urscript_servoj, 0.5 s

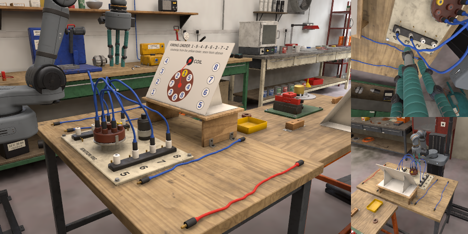R joints 25 -31 10 78 -30 115 -6, 506 5 318, -3 13 -99, -44 -89 -10, 36. Torso joints 732. Base. Camera -45 -1110 446, 58 76 -29, 79 -61 -1
servoj([0.4322, -0.5370, 0.1718, 1.3576, -0.5294, 1.9993, -0.1006])
rq_move(183)
set_torso([0.732])
set_base([0.000, 0.000, 0.0000])

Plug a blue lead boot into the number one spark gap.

servoj([0.3805, -0.6812, 0.2765, 1.4228, -0.3663, 1.9009, -0.5529])
